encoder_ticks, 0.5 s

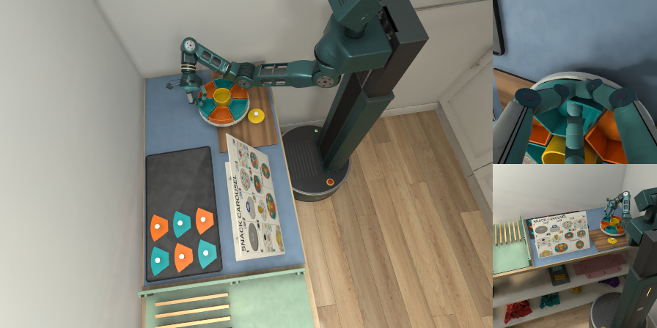R joints 23 65 59 67 -113 127, 618 -76 83, -3 35 -94, -37 -87 -31, 0, tips 0 -6 152, 6 4 152, -9 5 152. Torso joints 496. Base. Camera 434 668 1117, 1 -37 -93, -99 14 -6
2307,2792,2715,2809,764,3496,0,0,-6,152,6,4,152,-9,5,152,496,0,0,2048

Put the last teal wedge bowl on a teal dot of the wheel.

2294,2822,2630,2766,765,3477,7,-1,8,144,-12,-7,139,13,-6,137,496,0,0,2048
